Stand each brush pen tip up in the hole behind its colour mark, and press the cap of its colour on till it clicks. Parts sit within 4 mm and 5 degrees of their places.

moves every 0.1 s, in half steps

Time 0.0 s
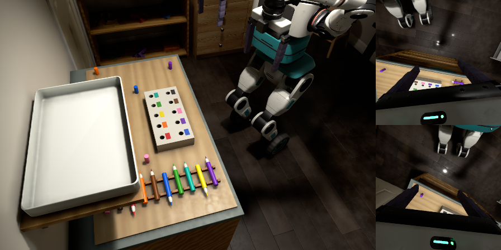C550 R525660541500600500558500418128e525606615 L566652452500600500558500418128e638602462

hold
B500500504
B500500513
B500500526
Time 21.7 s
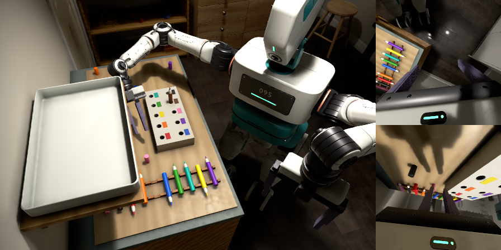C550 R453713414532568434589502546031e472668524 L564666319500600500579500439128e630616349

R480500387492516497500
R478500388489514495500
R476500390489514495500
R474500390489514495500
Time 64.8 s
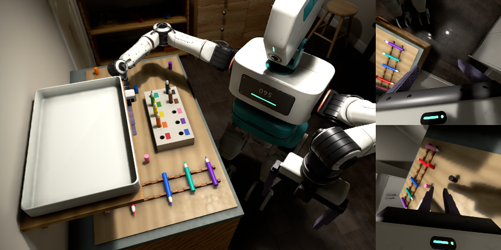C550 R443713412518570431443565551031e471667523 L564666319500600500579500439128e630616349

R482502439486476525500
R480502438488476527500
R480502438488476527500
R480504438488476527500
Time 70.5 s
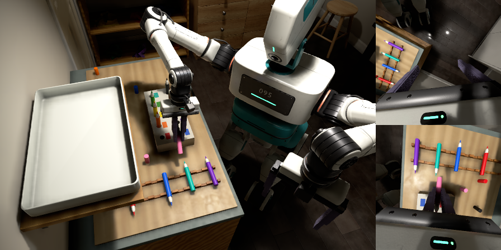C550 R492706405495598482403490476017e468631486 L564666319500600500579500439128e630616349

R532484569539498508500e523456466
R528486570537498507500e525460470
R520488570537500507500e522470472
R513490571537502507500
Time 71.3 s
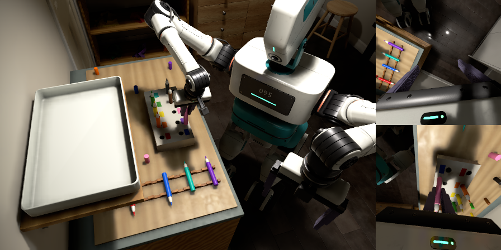C550 R496702436485592536404495472017e474622477 L564666318500600500579500439128e630616349

R454498566535504505500e492508503
R451502561530504503500e492510505
R460504546522502504500
R471504533516500503500
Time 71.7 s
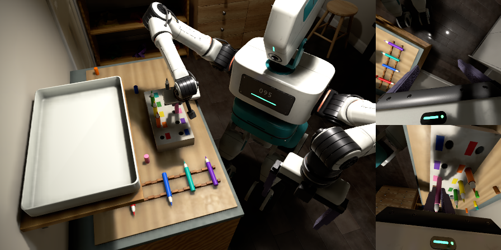C550 R488702448485582555404500474017e472624478 L564666319500600500579500439128e630616349

R484500518
hold
R500500500500500502500
hold
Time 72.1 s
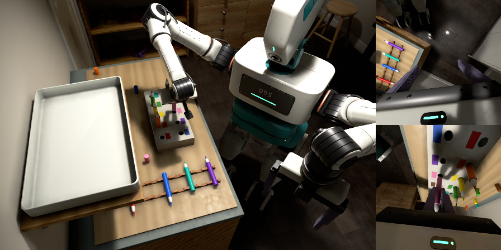C550 R485702451484579559404500473017e471625478 L564666319500600500579500439128e630616349

hold
R500508498
R498516498
R498522498
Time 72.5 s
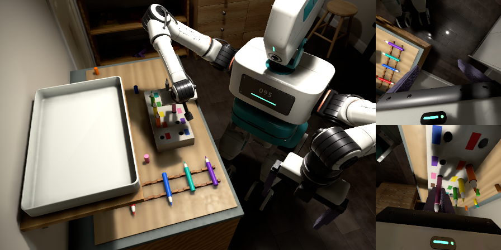C550 R485704451483579559404499474017e471626477 L564666319500600500579500439128e630616349

R500528500
R500536500
R500544498
R500540498
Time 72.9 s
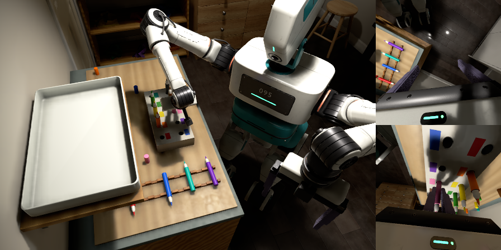C550 R484711451483579559404500473017e469629475 L564666319500600500579500439128e630616349

R500530500500500500514
R500516500
hold
hold
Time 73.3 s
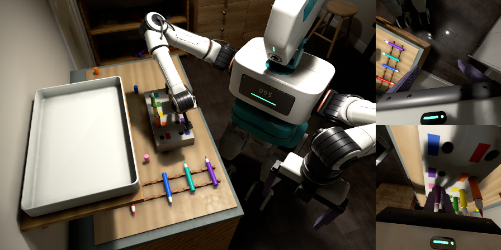C550 R484715451483578560404500474017e468630473 L564666319500600500579500439128e630616349

hold
hold
hold
hold
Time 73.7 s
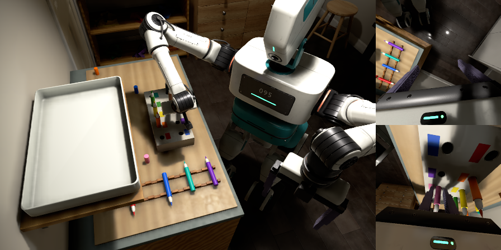C550 R484715451483579559404500473031e468630473 L564666319500600500579500439128e630616349

hold
hold
R505470484e513480493
R511444465498500498500e521468486
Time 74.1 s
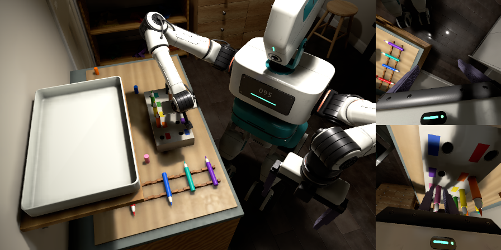C550 R485713450483579559404500473031e469629473 L564666319500600500579500439128e630616349

R515452444492500497500e518474480
R516474432486500495500
R517490426475500492500
R517500424469502491500
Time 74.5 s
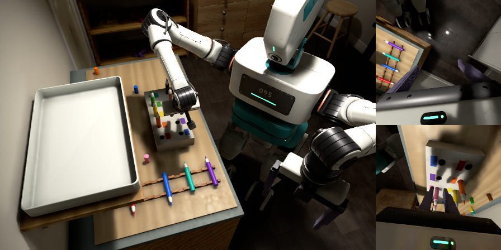C550 R488706435486586550404500473031e472625469 L564666318500600500579500439128e630616349

R517506422465502489500
R517508422463500489500
R517508422463500491500
R517510424465500491500e497506508
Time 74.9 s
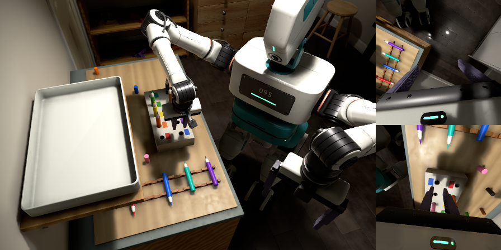C550 R491707420492596528403500474031e471627470 L564666319500600500579500439128e630616349

R517510424465500489500e495508509
R517510422465500489500e489514509
R517510422465500489500e487518507
R517512424463500489500e489518509
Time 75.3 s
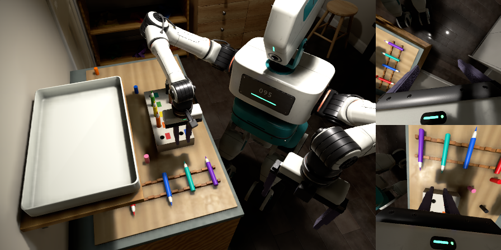C550 R495709403499600503403500474031e469629471 L564665319500600500579500439128e630616349

R517512424463500489500
R517514424465500489500
R517516426467500491500
R516518432469500491500
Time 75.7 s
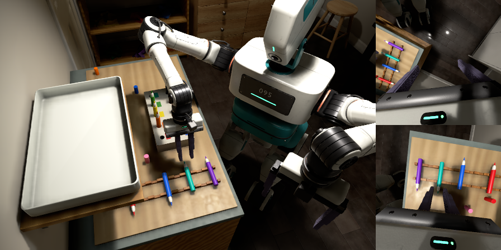C550 R498712384507596474403500474031e467634471 L564666319500600500579500439128e630616349

R511518447479500494500
R507520461490500497500
R506512477
hold
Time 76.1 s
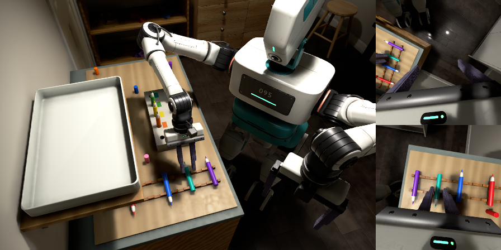C550 R500716376510593464403500474031e466637468 L564666318500600500579500439128e630616349

R500500500
hold
R500504500
R502520498
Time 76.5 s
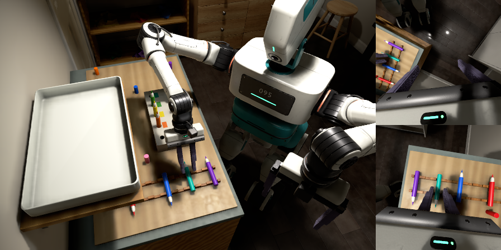C550 R500716375510593464403500474031e466637468 L564666319500600500579500439128e630616349

R502538496
R501548494e499510484
R501546494
R501534494
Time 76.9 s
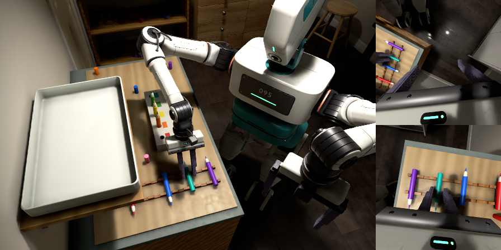C550 R501726374510593464403500474031e465640464 L564666319500600500579500439128e630616349

R502522496
hold
R500502500
hold
R498500500500500500469
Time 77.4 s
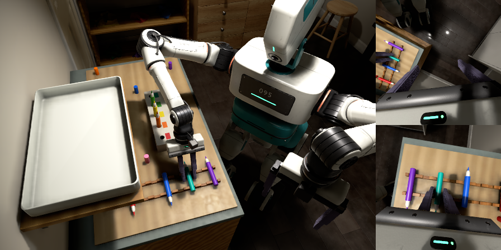C550 R501728374510593464403500474031e465641463 L564666319500600500579500439128e630616349

hold
hold
hold
hold
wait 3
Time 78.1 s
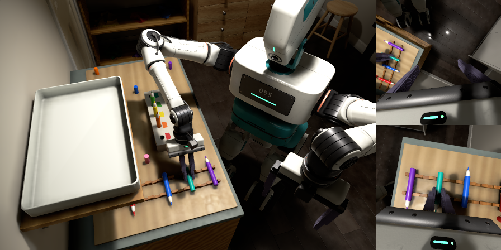C550 R501728374510593464403500474017e465641463 L564666319500600500579500439128e630616349

R500482500
R500460500498502500500
R500436504498506498500
R497422508499512494500
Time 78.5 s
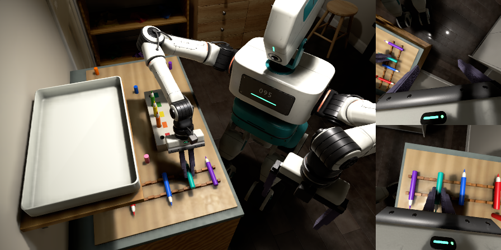C550 R501720374509592463403500476017e466638466 L564666318500600500579500439128e630616349

R495418511497522488500e504474540
R495426512497530484500e504476544
R495436512496532482500e502484542
R495442511496534482500
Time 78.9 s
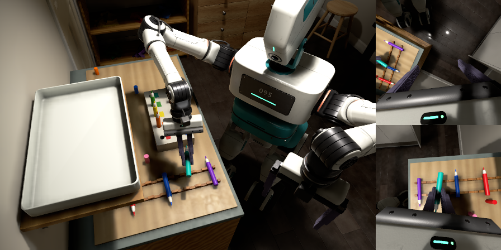C550 R500706376511591459401509493017e466633475 L564666319500600500579500439128e630616349

R495446512496534480500
R495448514496532480500
R491448517496532480500
R490450519496532480500
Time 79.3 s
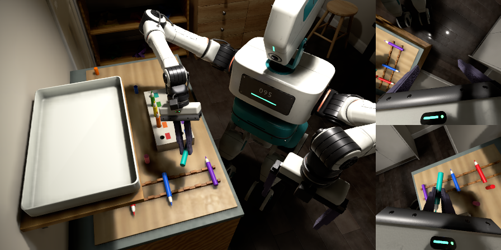C550 R498692380513587452405525520017e467633484 L564666319500600500579500439128e630616349

R488454525496530480500
R485458532496530478500
R483464538498530478500
R482470540498530478500
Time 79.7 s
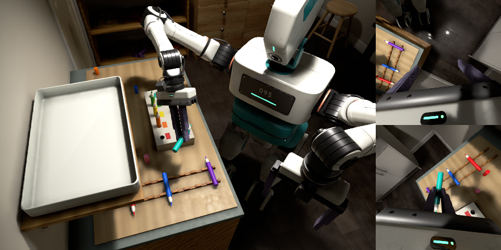C550 R495683387515583446418541540017e467636495 L564666319500600500579500439128e630616349

R480474542498530478500e503526560
R480478546498530476500e506532562
R478480546498530476500
R478484548498528476500
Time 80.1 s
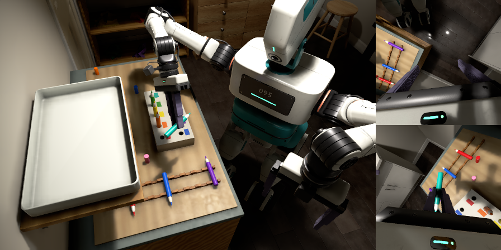C550 R491677397516578440438555556017e468643509 L564666319500600500579500439128e630616349

R478488548498528474500
R478490548500528474500
R478492548500528474500
R476494550500526474500
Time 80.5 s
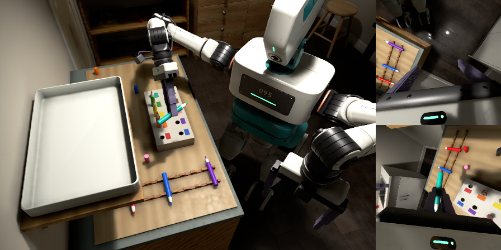C550 R486675407518574435463566565017e470656520 L564666319500600500579500439128e630616349

R476496550500526474500
R478498548500526474500
R478498548499526472500
R476498550499524472500e525554534
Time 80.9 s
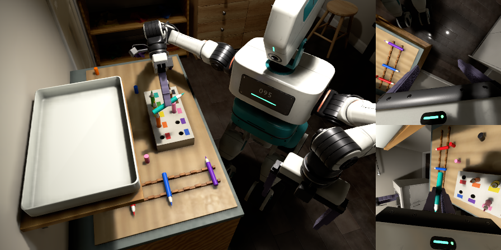C550 R481674418519569430491572569017e474671527 L564666319500600500579500439128e630616349

R476500550499524472500e527550528
R478502550499524472500
R478500548499524470500
R476500550499524470500
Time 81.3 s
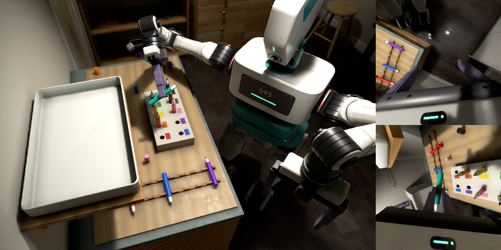C550 R477674428520564426516573567017e480682533 L564666319500600500579500439128e630616349

R476502550499522470500
R476502550501522470500
R478502548501520468500
R478504548501520468500e525530512
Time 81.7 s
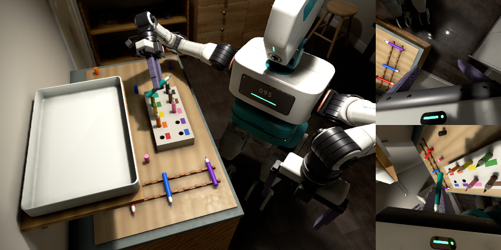C550 R472674441522558421548564560017e487690537 L564666319500600500579500439128e630616349

R476506550499520470500e525532508
R476506550499520470500e525528508
R478508548501520468500e525522510
R478512548501518466500e525518510
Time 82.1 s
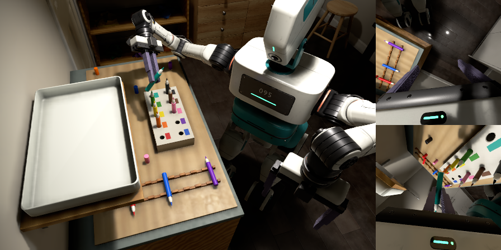C550 R467676452522551417570551550017e493697538 L564666319500600500579500439128e630616349

R478514548501518466500e525516510
R478518546501518468500e525514510
R480522544501518468500e527510514
R482528542501516466500e534498523
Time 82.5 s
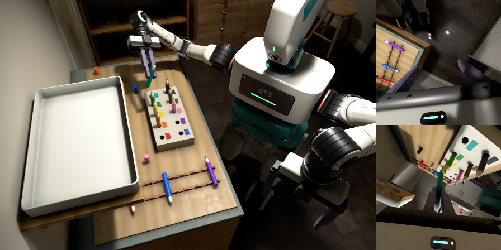C550 R463679461523546414585533540017e499700541 L564666319500600500579500439128e630616349

R483538538501516466500e536498523
R485548534501516466500e535508515
R487562529501512470500e538504517
R486570527502510476500e538494521
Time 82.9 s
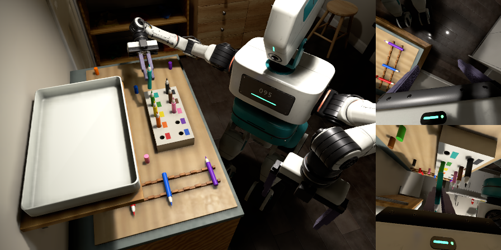C550 R459690470524539411595507529017e507700545 L564666319500600500579500439128e630616349

R490562521501506486500
R495548511501504494500
R498526504
hold
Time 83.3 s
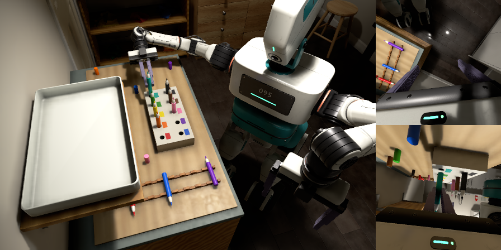C550 R458701473524537410597500526017e511701547 L564666319500600500579500439128e630616349

R500500500
hold
R500502498
R500506498
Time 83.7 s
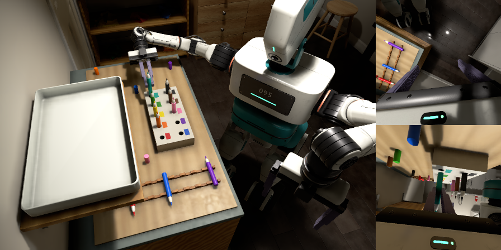C550 R458701473524538411597500526017e511701547 L564666319500600500579500439128e630616349

R500512496
R500520498498500500500
R500528498
R500538500500500500500e511492507
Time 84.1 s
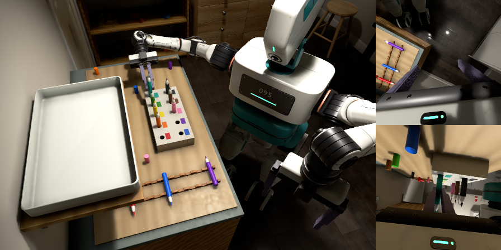C550 R458706472524537410597500526017e512702547 L564666319500600500579500439128e630616349

R500544500
R500538502
R500528502500500500514
R500516500
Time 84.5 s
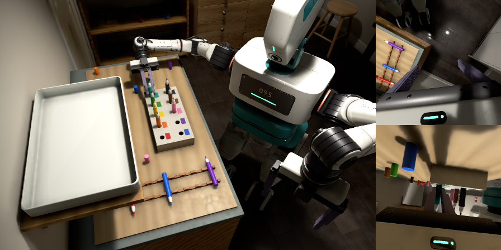C550 R458714473524537410597500526017e514701547 L564666319500600500579500439128e630616349

hold
hold
hold
hold
hold
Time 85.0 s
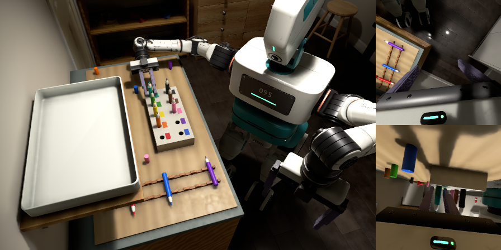C550 R458714473524537410597500526031e514701547 L564666319500600500579500439128e630616349

hold
R492480527 L507514511496500502500
R485458552e491462515 L516532525494500505500
R490442549500498502500 L525546536491500507500e572520493
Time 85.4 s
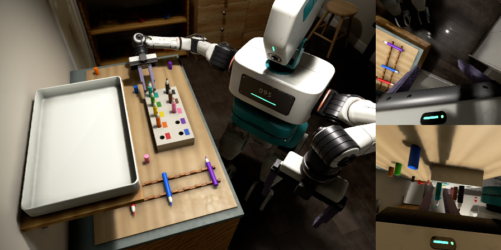C550 R456709478524537410597500526031e513697549 L566669321498600498579500439128e636616349

R503432532500494502500 L528556544485500511500e584528492
R519422506500490502500 L528558544485500511500e582530497
R533418485498486502500 L526552542487500511500e568536494
R543424464498480502500 L519542532491500507500e548532494
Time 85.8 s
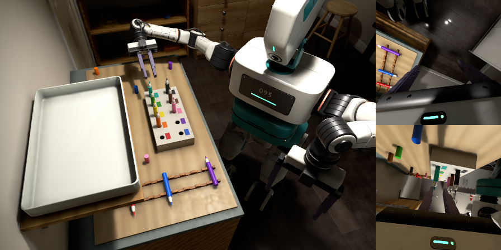C550 R460693481530538412595502533031e510692550 L572681330490599486579500439128e653623347

R550430449498478500500 L514530523496500504500
R555438443500474498500 L507516513
R559442440500470498500
R559446440500470498500e452480480
